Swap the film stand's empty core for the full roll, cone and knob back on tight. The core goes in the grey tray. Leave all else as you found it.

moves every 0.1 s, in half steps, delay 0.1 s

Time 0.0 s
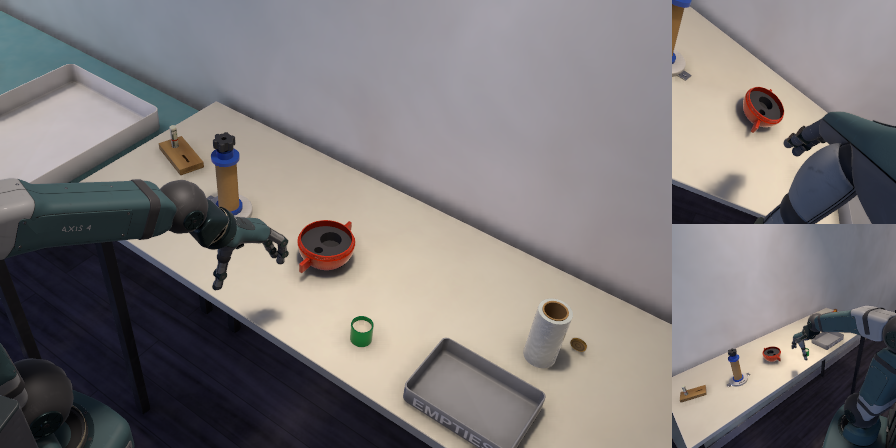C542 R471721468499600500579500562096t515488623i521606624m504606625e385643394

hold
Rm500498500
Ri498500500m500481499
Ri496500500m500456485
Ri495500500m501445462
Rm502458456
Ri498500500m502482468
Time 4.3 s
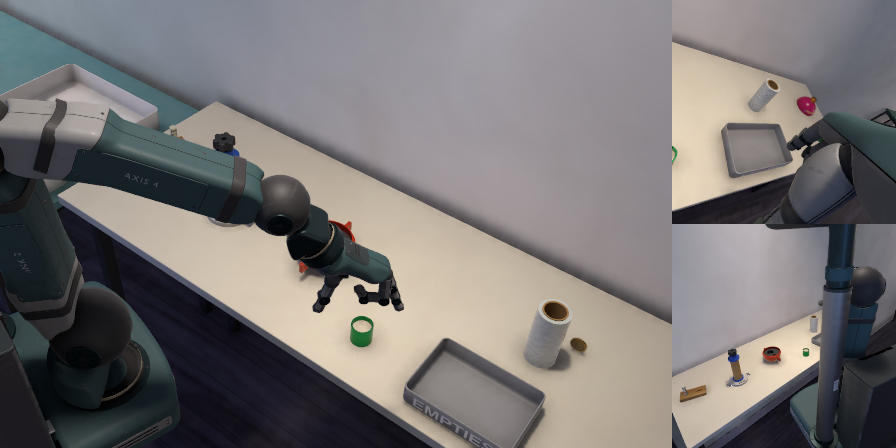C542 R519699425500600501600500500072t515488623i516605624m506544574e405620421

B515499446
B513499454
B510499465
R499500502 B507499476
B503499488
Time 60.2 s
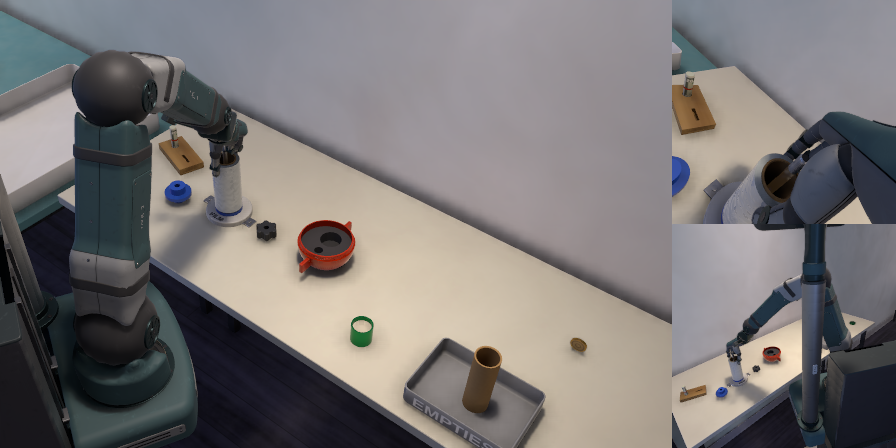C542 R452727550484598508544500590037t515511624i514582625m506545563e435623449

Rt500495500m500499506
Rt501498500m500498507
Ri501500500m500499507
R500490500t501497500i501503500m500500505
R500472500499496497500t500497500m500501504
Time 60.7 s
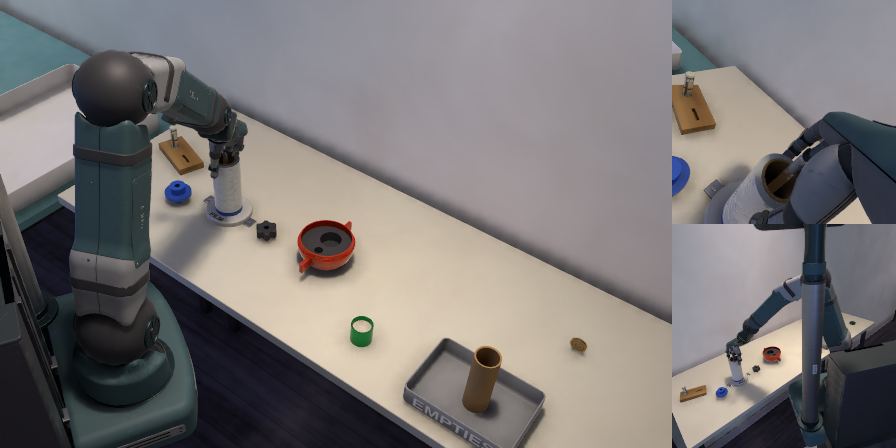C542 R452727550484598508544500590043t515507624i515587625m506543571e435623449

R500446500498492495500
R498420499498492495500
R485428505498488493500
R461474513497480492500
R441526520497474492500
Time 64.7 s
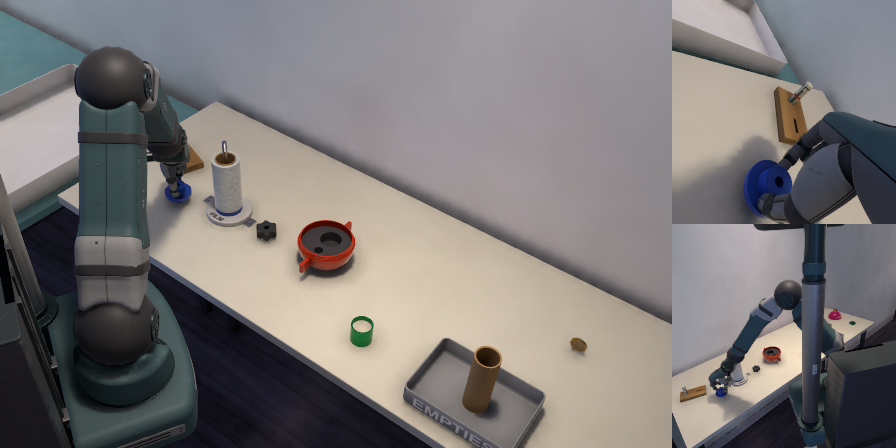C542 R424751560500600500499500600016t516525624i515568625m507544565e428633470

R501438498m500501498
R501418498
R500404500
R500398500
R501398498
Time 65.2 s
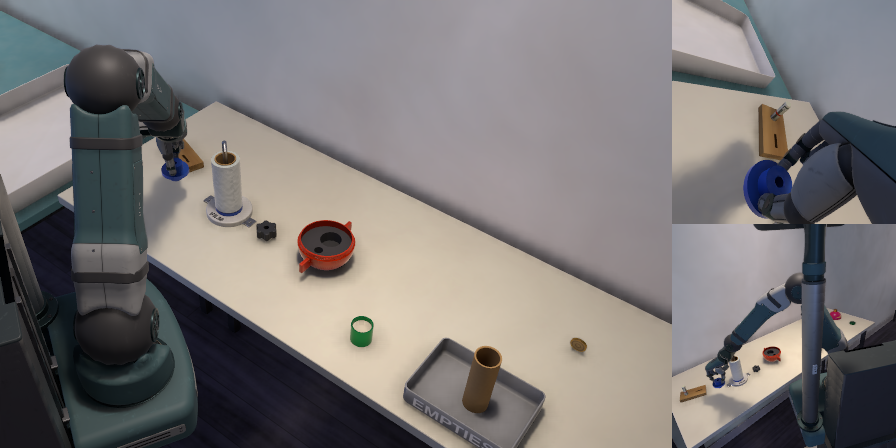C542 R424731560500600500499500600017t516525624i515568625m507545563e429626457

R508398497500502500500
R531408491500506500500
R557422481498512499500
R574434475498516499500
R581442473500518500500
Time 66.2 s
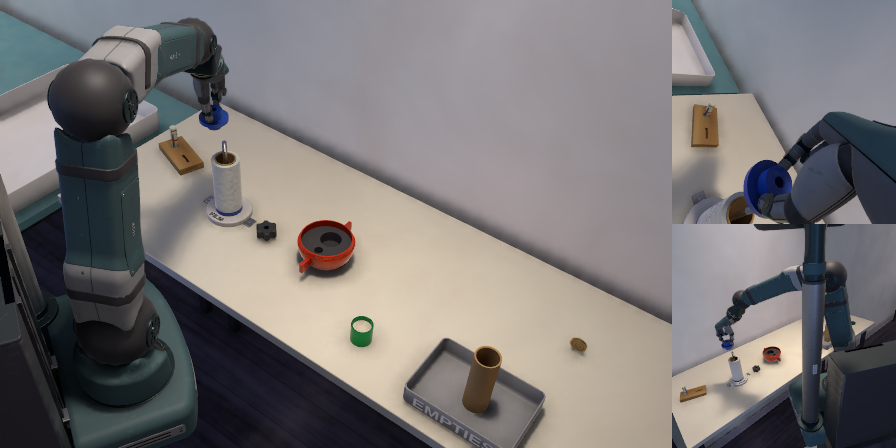C542 R450698551500600500520500598017t516525624i515568625m507545563e432620439

R510532497
R503518499
R503506499
hold
hold
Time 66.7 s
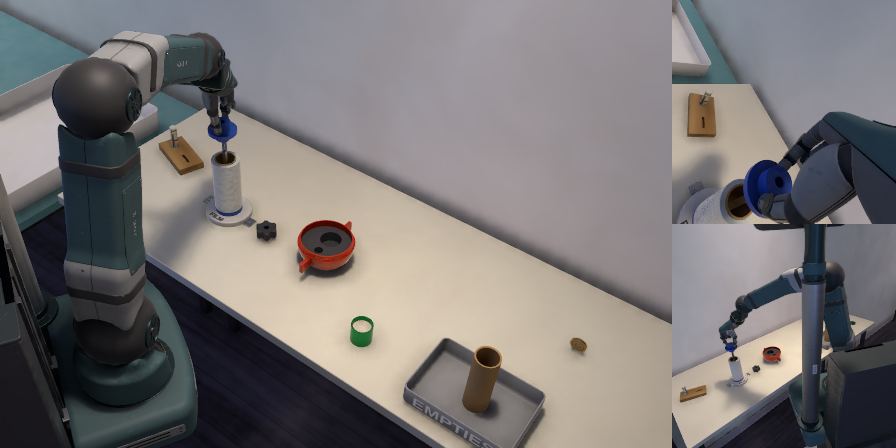C542 R452703550500600500521500598017t516525624i515568625m507545563e433620440

R500500500
R500504500
R500508500
R500512500
R500512500
R500512500
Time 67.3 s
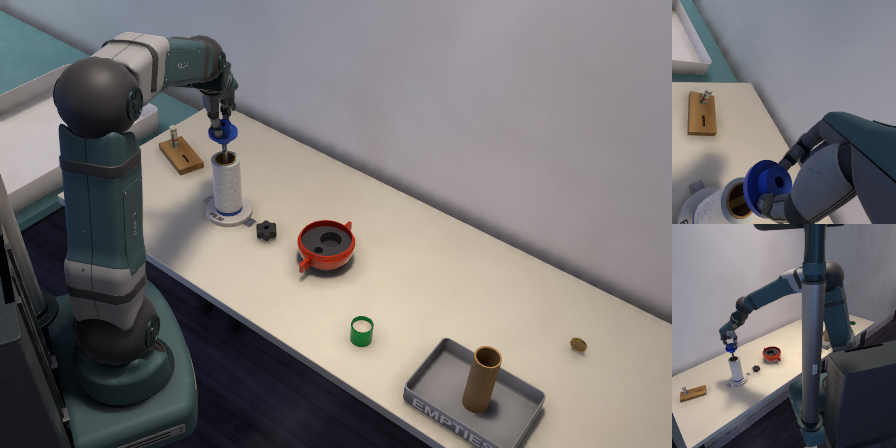C542 R452705550500600500521500598017t516525624i515568625m507545563e433621441

R500510500
R500506500
hold
hold
R501520498
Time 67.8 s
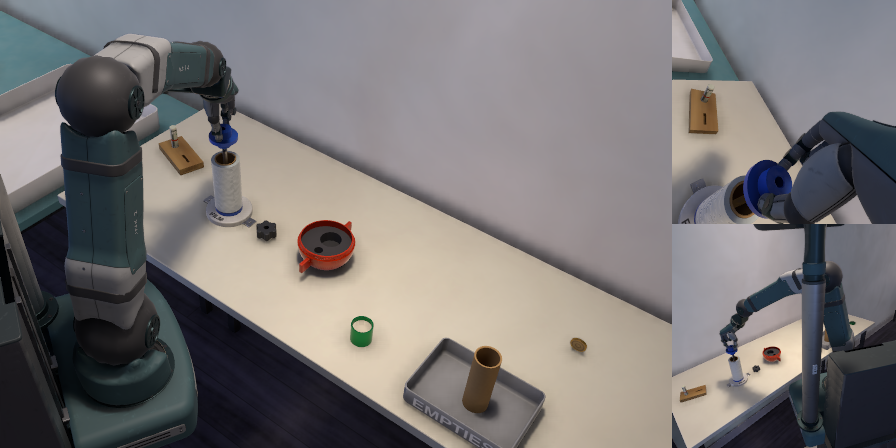C542 R452707550500600500521500598017t516525624i515568625m507545563e433621441

R501540498
R500550500
R500548500t500516496
R500538500
R500526500
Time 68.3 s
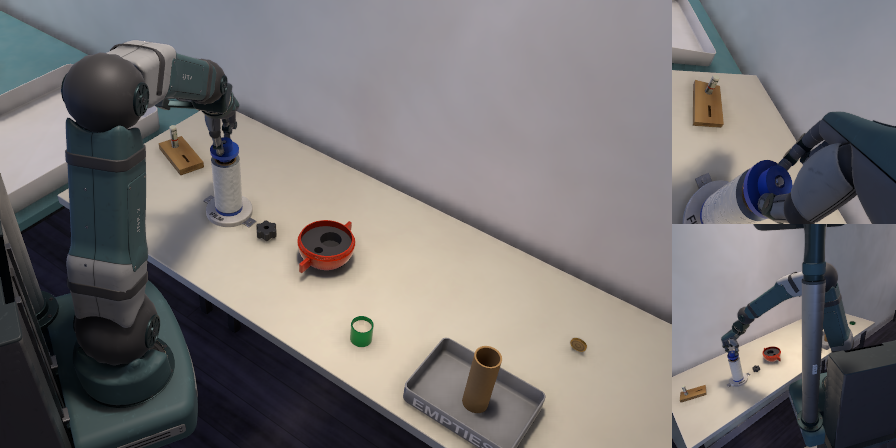C542 R452718550500600500521500598016t515525624i515568625m507545563e434622446

R500512500
R501504498
hold
hold
R500500500
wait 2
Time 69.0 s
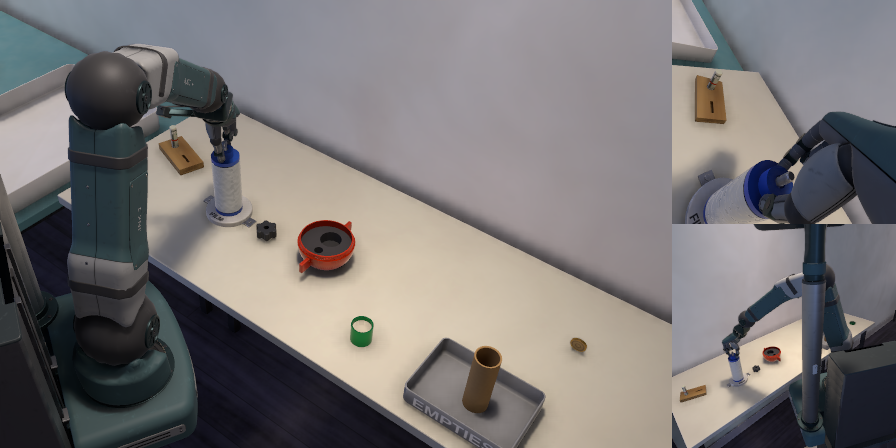C542 R452719550500600500521500598016t515525624i515568625m507545563e434622447

hold
R500500500
Rt502516496
hold
hold
Rt502515497i502486497
Rt501507499i501493499
Rt500499500i500500499
Rt500498500i500502500
Rt500498500i500502500
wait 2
R500486500t500490500i500512500m500499504
R501464498i500515500m500500506
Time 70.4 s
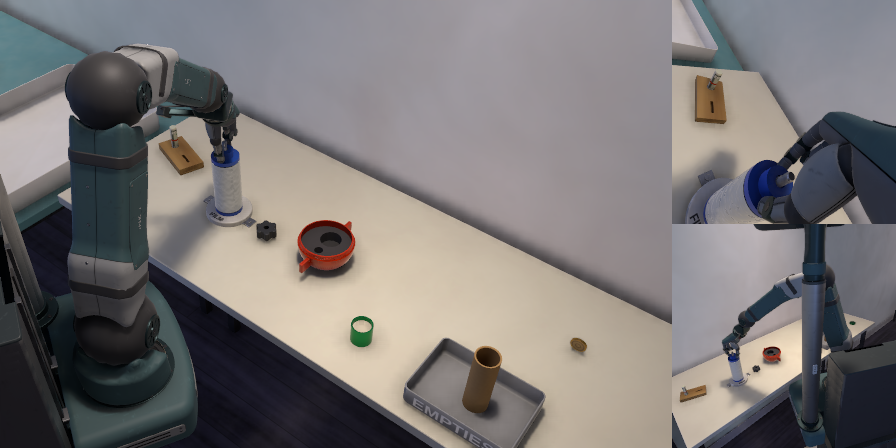C542 R452717550500600500521500598027t514518624i515576625m507544565e434622446

R511452489500502500500t501491500i500510500m500500506
R529454475500508500500m500500506
R551482457500514500500m500499505
R565522443500518500500m500500504
R571550437500520500500
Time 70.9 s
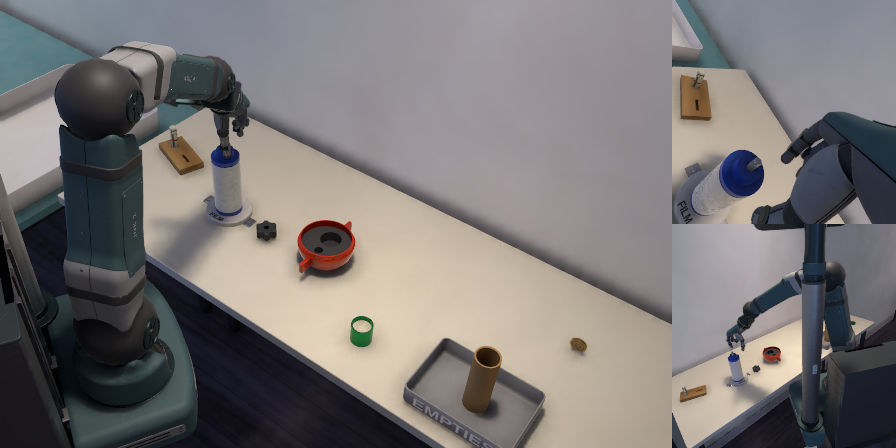C542 R461713542500600500530500596037t515511624i515583625m507543573e434620438

R573560438501520498500
R558574449501516498500
R536590469498510499500
R518598486498504499500
R510594495
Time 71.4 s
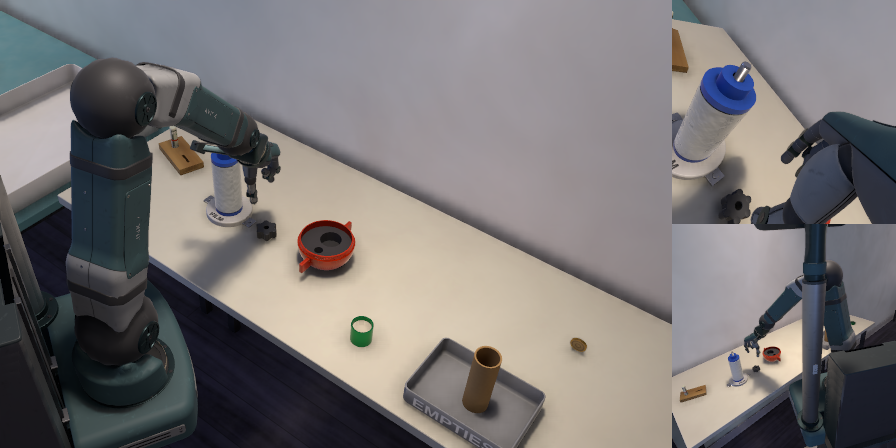C542 R473734532500600500541500591037t515511624i515583625m506544574e439622444

R503580497
R501562498
R501540498
hold
hold
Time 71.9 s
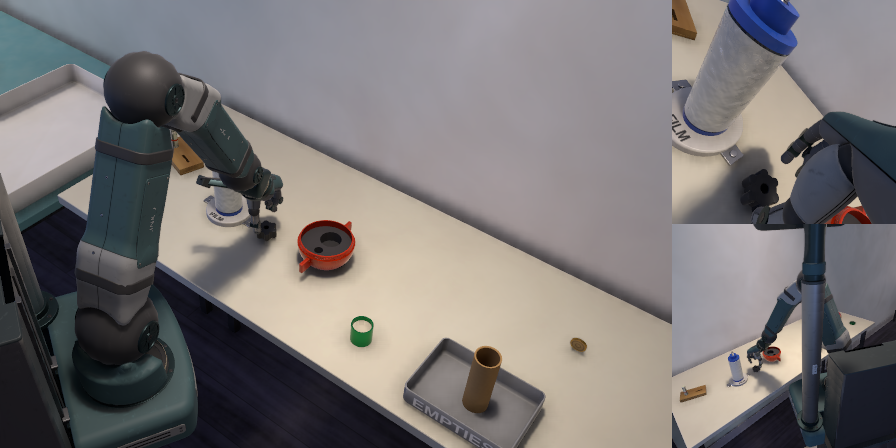C542 R474748531500600500541500591037t515511624i515583625m506544574e443626454

R500498500
hold
R500504500t500505500i500494500
R500518500
R498532499t500505500
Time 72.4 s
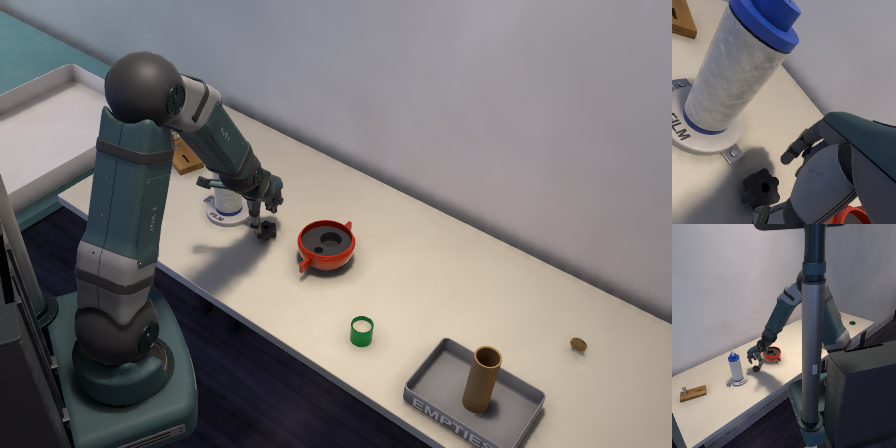C542 R474750531500600500541500591032t515514624i515579625m506544574e444627455

R498536499t500500501i500500501
R500528500t500504500i500496500
R500514500t500502500i500498500
Rt500506499i500493499
Rt500501500i500499500
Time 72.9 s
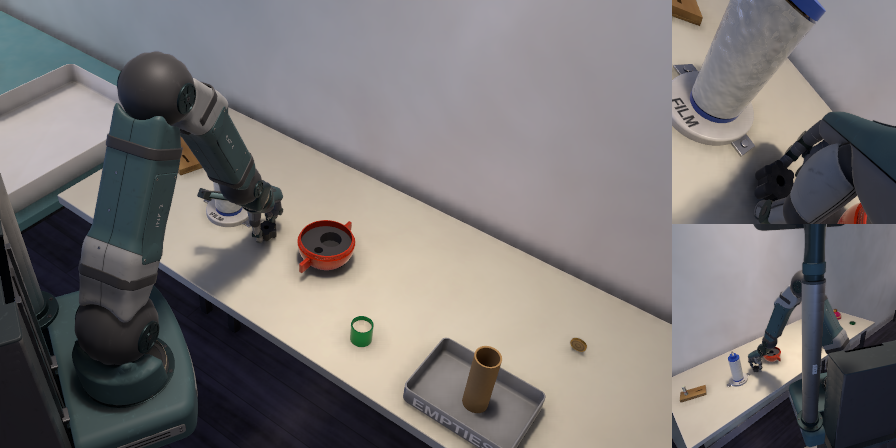C542 R474755531500600500541500591026t515519624i515574625m507544574e446629459

Rt500504500i500496500
R500500500i500496500
Rt500504500i500496500
Rt500504500i500499500
Rt500503500i501497500
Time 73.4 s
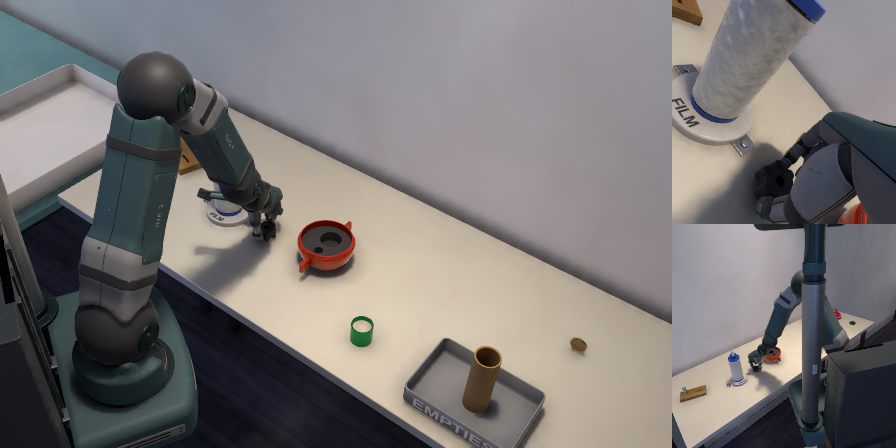C542 R474755531500600500541500591020t515523624i515571625m507544574e446629460

Rt500506499i501493499m500500497
hold
Rt500508498i500491498m500500497
Rm500500497
Rm500500497
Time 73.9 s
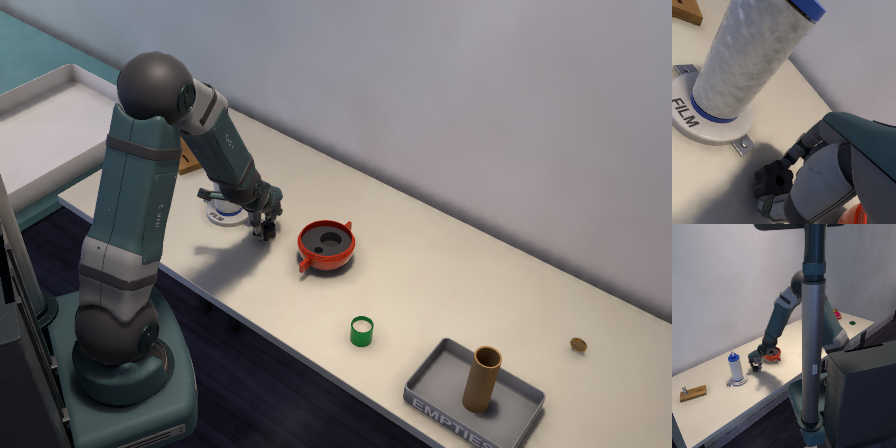C542 R474755531500600500541500591018t515523624i515569625m507544570e446629460

Rm500500497
R500496500m500500497
R500478500
R500454500m500500497
R500428500
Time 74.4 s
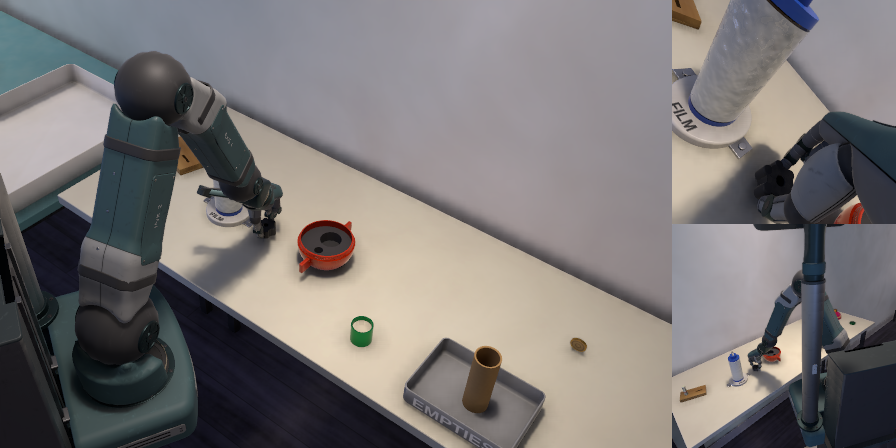C542 R474751532500600500541500591018t515523624i515569625m507544566e444627456

R500410500
R500398500m500501498
R501392498
R500388500t501508499
R494392504500498500500t501510498i502490498
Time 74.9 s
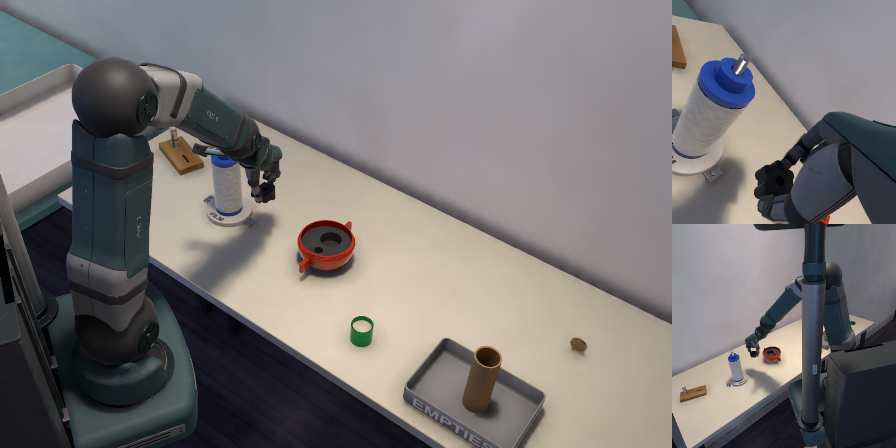C542 R474724531500600500541500591019t515523624i515569625m507545563e436620438

R474408522500492500500t501512498i502488498
R454428542500486500500t500513497i502487497
R439448558499482502500t501515497i502485496
R431466563499480502500t500510498i501490497
R434480560500482500500t501511498i502489497
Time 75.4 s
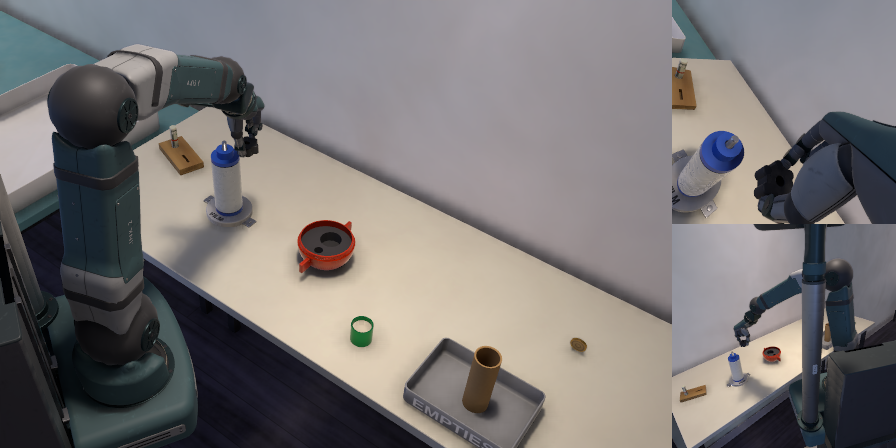C542 R460705544500600500527500596018t515524624i515568625m507545563e433620435

R443494549500486500500t501514497i502488497
R460508532502490501500t501515496i502486496
R476516519t501510498i501491498
R488512508t501507499i501493499
hold
